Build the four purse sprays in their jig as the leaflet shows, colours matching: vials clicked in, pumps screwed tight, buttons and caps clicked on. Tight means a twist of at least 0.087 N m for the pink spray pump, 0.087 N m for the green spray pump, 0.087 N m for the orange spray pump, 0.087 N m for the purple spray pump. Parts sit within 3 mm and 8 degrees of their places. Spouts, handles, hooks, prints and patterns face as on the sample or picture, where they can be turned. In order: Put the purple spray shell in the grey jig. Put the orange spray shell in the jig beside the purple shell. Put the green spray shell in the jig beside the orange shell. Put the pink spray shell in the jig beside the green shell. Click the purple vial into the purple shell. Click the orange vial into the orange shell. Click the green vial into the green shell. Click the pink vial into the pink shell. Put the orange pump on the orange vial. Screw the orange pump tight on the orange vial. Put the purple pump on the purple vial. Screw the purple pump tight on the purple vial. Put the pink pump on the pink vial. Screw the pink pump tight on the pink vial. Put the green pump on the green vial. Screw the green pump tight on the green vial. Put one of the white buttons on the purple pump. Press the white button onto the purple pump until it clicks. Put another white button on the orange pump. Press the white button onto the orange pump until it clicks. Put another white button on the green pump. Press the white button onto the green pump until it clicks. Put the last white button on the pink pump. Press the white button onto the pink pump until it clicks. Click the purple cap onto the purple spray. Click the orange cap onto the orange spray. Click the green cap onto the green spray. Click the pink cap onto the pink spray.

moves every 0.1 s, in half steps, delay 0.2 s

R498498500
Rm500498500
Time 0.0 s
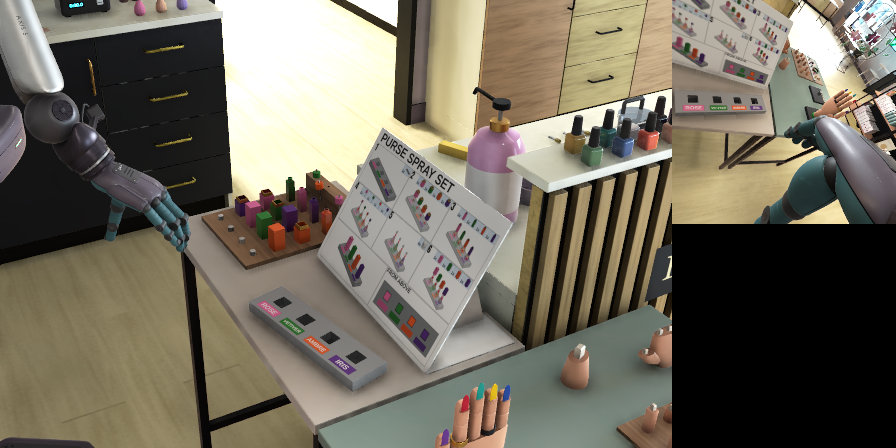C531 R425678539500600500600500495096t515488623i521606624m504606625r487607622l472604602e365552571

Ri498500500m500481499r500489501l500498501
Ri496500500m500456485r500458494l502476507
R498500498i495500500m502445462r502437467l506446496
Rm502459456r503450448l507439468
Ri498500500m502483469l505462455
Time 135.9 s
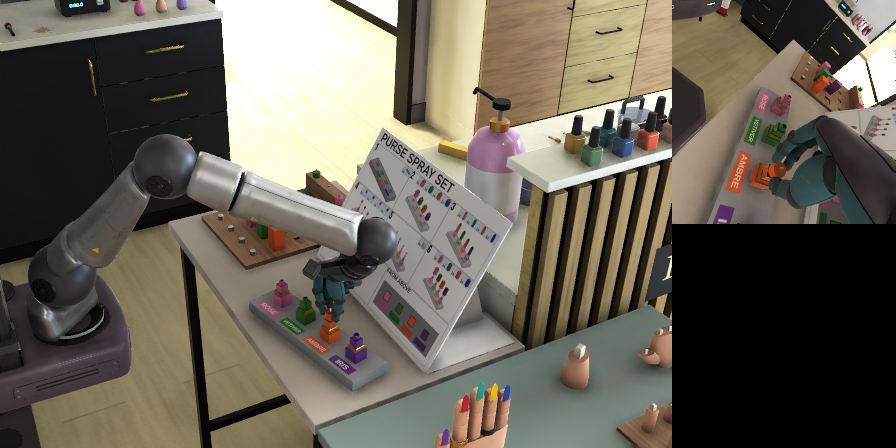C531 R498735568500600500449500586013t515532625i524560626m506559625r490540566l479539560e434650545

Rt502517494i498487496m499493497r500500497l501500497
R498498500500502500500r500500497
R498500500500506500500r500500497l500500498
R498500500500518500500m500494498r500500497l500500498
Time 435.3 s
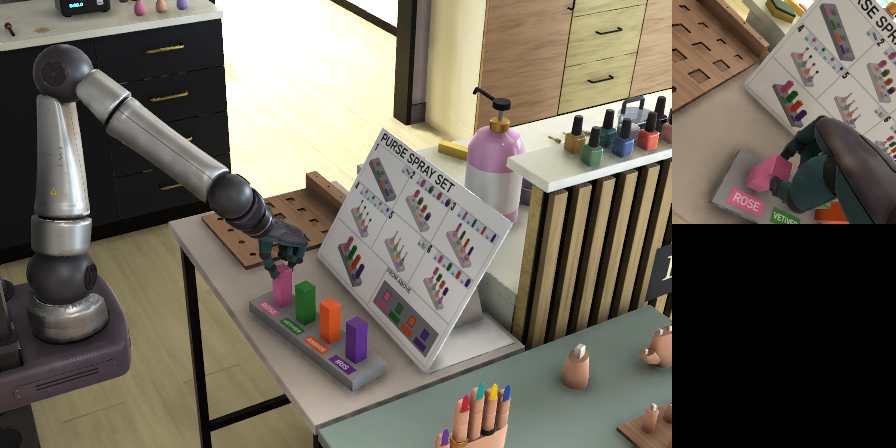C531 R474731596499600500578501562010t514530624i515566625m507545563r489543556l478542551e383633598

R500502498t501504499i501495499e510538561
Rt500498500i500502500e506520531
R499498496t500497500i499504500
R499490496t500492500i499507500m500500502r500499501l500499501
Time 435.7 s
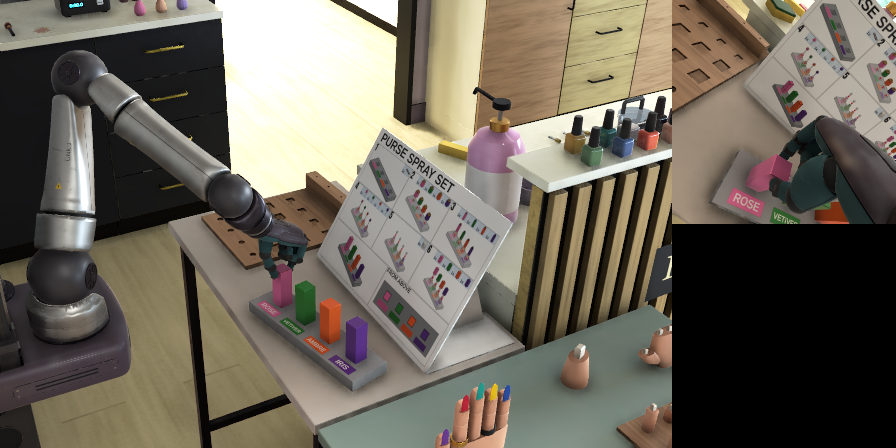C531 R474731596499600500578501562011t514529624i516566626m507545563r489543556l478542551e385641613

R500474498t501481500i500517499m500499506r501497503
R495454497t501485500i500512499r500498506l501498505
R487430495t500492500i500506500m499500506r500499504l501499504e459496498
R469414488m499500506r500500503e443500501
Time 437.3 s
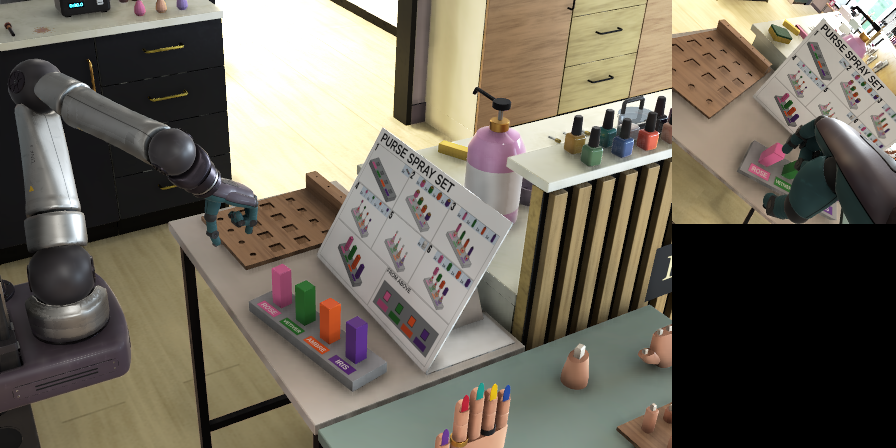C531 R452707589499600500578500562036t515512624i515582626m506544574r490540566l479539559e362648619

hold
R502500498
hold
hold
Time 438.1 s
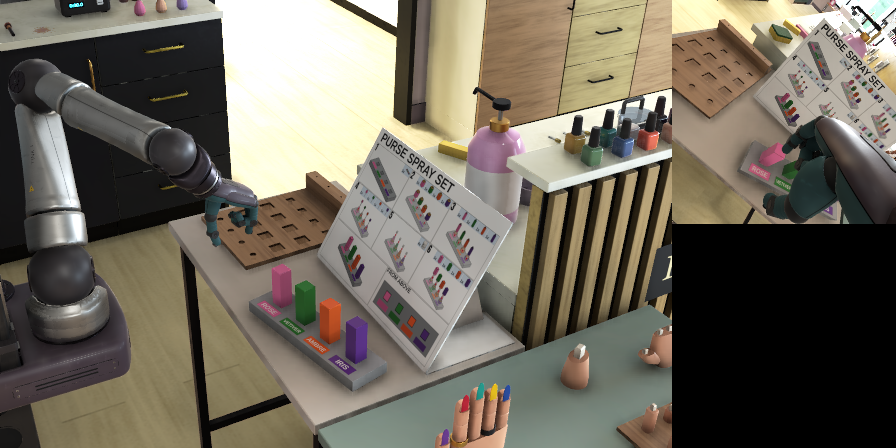C531 R452707589499600500578501562036t515512624i515582626m506544574r490540566l479539559e362647619

done
